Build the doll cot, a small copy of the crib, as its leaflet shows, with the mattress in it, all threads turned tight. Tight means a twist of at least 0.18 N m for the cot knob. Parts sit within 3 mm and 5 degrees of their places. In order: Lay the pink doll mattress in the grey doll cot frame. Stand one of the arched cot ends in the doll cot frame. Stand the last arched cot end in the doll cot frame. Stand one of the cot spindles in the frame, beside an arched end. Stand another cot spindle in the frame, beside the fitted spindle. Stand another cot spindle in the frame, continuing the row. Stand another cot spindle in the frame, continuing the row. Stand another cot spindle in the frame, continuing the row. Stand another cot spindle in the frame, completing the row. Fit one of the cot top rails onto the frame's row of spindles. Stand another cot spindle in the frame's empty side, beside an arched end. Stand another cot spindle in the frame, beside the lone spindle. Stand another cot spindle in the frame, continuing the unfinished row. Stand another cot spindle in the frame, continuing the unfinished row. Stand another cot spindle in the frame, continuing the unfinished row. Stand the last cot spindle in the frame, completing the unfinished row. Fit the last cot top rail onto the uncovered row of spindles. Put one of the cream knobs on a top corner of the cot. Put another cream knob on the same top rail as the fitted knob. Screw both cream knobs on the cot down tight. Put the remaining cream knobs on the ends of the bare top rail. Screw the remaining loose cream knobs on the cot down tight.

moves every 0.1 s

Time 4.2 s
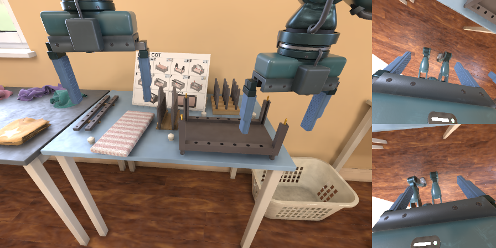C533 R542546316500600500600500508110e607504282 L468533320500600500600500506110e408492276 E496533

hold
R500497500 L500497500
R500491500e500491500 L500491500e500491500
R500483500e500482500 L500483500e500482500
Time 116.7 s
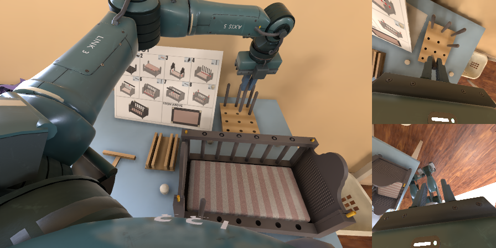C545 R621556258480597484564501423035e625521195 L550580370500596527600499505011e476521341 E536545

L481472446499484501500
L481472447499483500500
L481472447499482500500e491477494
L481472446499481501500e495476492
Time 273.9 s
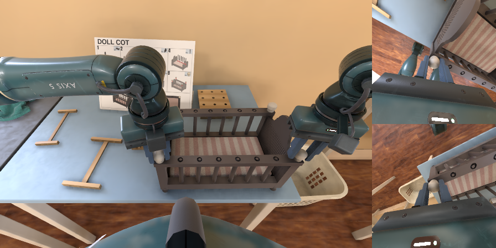C545 R567586309500600501405499530025e628531266 L485587307500600500599500516025e409537305 E500545

R501500499499555500500 L498500501501557501500
R501500499500554499500 L498500501501557501500
R501500499500555499500 L498500500500557501500e501500500
R501500500500555500500 L498500500500556501500
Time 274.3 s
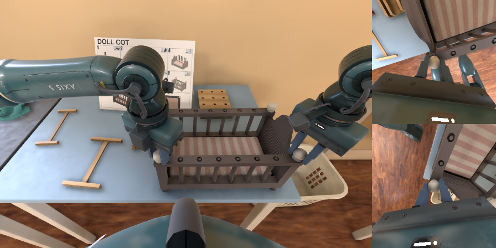C545 R567586309500600501446499584025e628529266 L485587307501600501585499447025e409538305 E500545

R501500500500551500500 L498500500500552501500
R501500500500533500500 L498500500501534501500
R501500500500513500500 L498500500501513501500
hold
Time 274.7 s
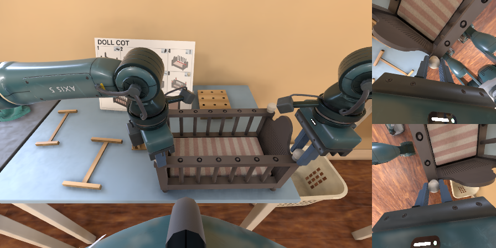C545 R567587309500600501503499600025e628530266 L485587307501600501539500408025e409539305 E500545

L498500500500500501500
R501500500499499499510 L498500500500500501510
L498500500500499501500
R500500500500494500500 L499500500500494501500
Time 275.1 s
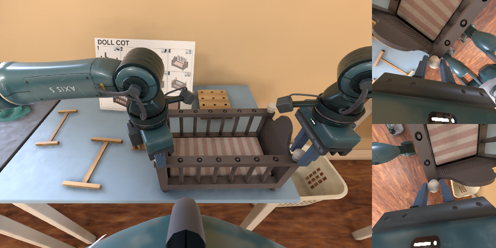C545 R567587309500600500503500600031e628530266 L484587307501600501539500408031e409539305 E500545

R500500500500477501500 L500500500500476500500
R500500500500458500500 L500500500500458500500e502496499
R500500500500449500500e499498500 L500500501500449500500
R500500500500447500500 L500500501500447500500
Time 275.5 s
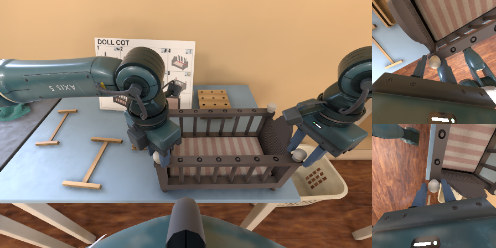C545 R567586309500600500453500588035e628530266 L484587308500600501579500439035e409538305 E500545

R500500500500447500500 L500500500500446500500
R500500499500448500500 L500500500500446500500
R500500500500447500500 L500500500500446500500e500494500
R500500500500447500500 L500500500501446500500
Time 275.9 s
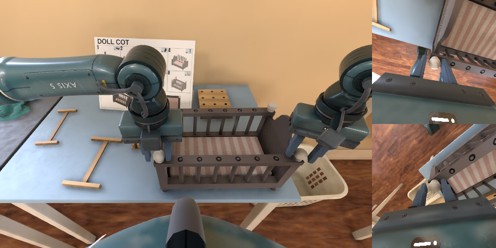C545 R567586309500600500405500531035e628530266 L484587308499600500599501513035e409537306 E500545

R500500500500447500500 L500500500501446499500
R500500500500447500500e500500500 L500500499500447499500
R500500500500447500500 L500500499500447500500
R500500500500447500500 L500500500500446500500
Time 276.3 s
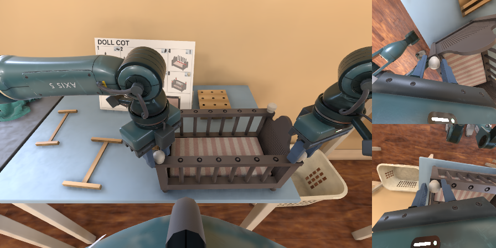C545 R567587309500600500411500455035e628531266 L484587307499600500561501580035e409536306 E500545

R500501500499447500500 L500500500500446500500
R500500500499447500500e500498500 L500500500500446500500
R500500500500447500500 L500500500501447500500
R500499500500446501500 L500500500501446500500
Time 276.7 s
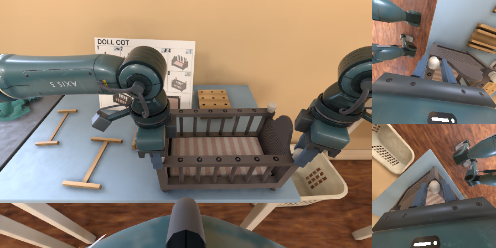C545 R567587309500600500468500405035e628531266 L484587307499600499486501599035e409535306 E500545

R500500500500447500500 L500500500500446499500e497494498
R500500500500447500500e500500500 L500500500500446499500
R500500500500448500500 L500499500500447500500
R500500500499447500500 L500499500500446500500
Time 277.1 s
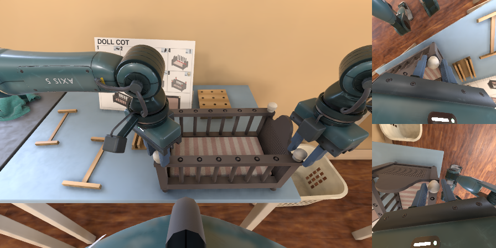C545 R567586309500600500543500410035e628531266 L484587307500600499421501561035e409533305 E500545

R500501500499447500500 L501501500500446500500
R500500501500446500500e500499500 L500500500501446500500
R500500500500447500500 L500500500501446500500
R500500500500447500500 L500500500500446500500
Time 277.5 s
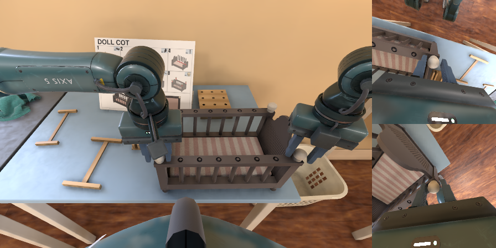C545 R567587309500600500594500466035e628532266 L484587307500600500401500486035e409532305 E500545

R500500500500447500500 L500500500500446500500
R500500500500447500500 L500500500500446500500
R500500500500447500500e500499500 L500500500500446499500
R500500500499451500485 L500500500500450499485
